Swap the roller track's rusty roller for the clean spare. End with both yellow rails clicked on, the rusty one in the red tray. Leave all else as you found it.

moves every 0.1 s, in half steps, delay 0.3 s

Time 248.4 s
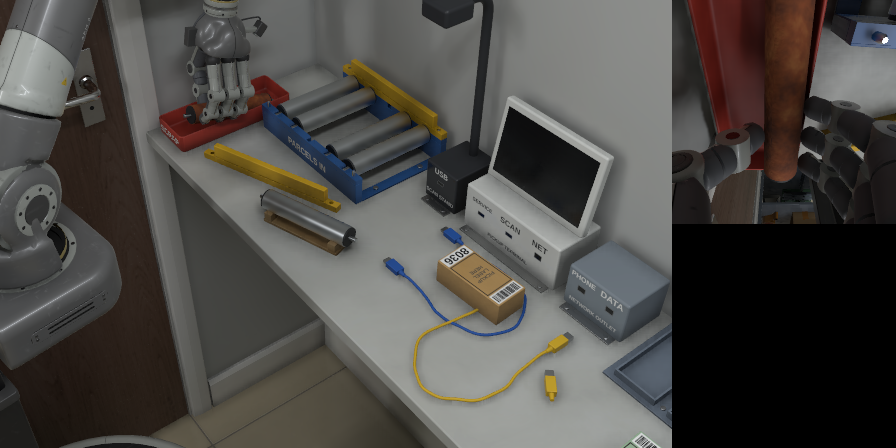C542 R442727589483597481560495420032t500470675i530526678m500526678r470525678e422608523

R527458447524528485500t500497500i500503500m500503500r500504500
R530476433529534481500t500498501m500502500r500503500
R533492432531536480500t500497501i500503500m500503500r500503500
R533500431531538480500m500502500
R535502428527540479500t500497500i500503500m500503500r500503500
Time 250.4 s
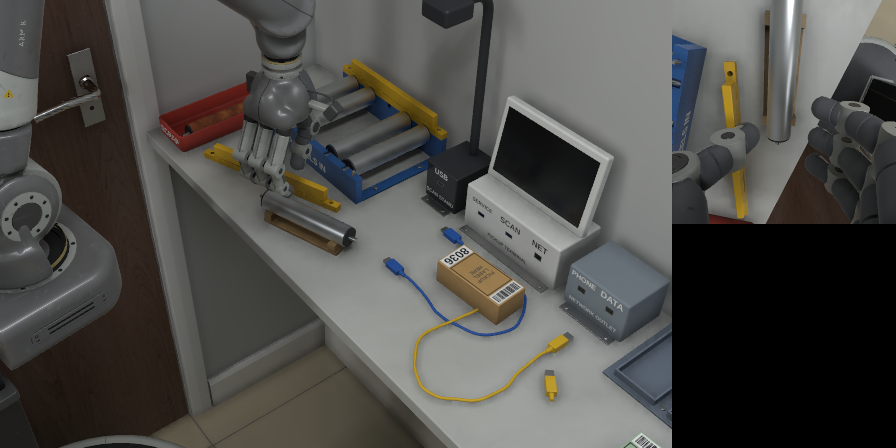C542 R478716524496600496442494419045t500465676i530533678m500533678r470533678e412588486

R502552502498500500500
R502558502498502500500t500504499i500498500m500498500r500498500
R502550502t500502500r500497500
R500546500t500508498i500496499m500496499r500496499e527512513
R500542500t500501500i500499500m500499500r500499500
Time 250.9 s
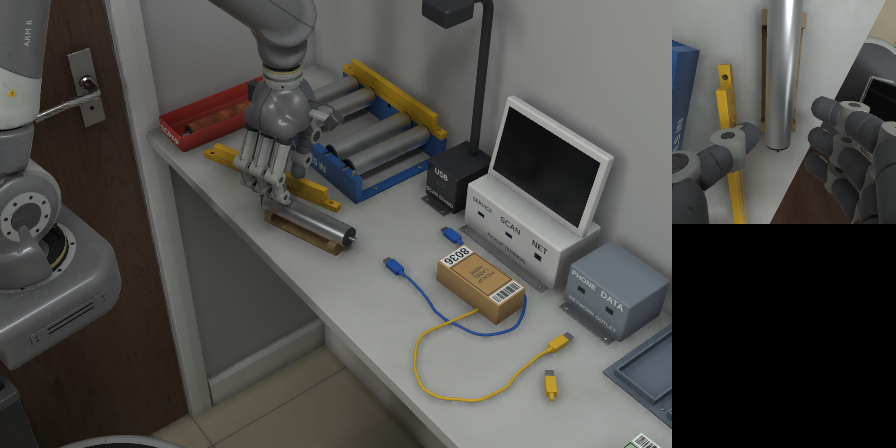C542 R478722524496600494442493419045t500465676i530533678m500533678r470533678e415590489

R500526498t500508498i500496499m500496499r500496499
Rt500498501i500500501m500500501r500500501
hold
Rt500501502i500498501m500498501r500498501
Rt500503501i500495500m500495500r500495500
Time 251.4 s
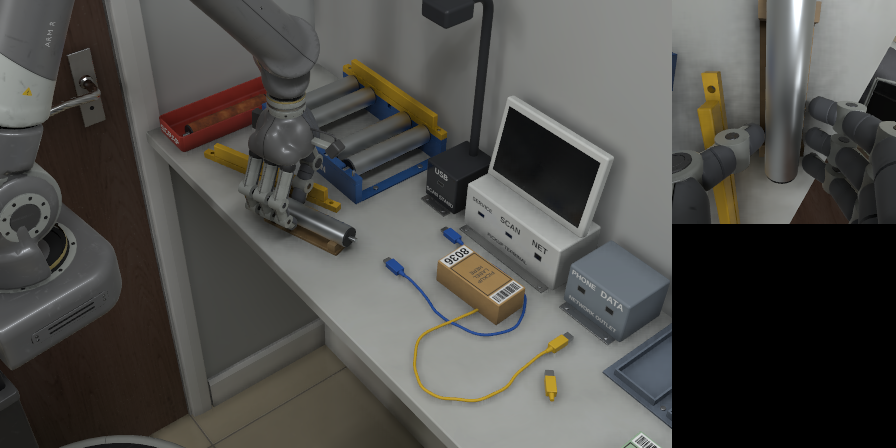C542 R478734524496600494441493420035t500471674i530529677m500529677r470529677e422593494

Rt500504500i500495500m500494500r500495500
Rt500505500i500495500m500494500r500494500
Rt500506498i500497499m500497499r500497499
Rt500520493i500491497m500491497r500491497
Rt500532485i500484494m500484494r500484494
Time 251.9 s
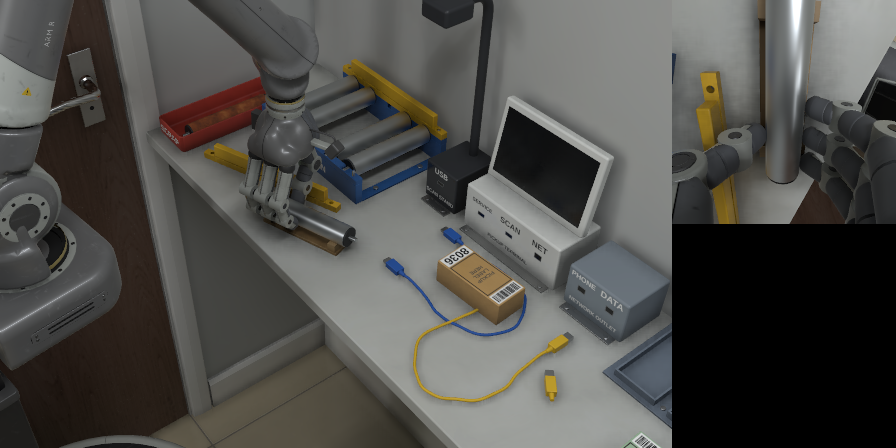C542 R478734524496600494441493420032t500471676i530527678m500527678r470527678e422593494

Rt500535483i500482493m500482493r500482493
Rt500535483i500481493m500481493r500481493
Rt500534484
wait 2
R500470500
R500438502
R501420504500496500500
R502418512500488502500
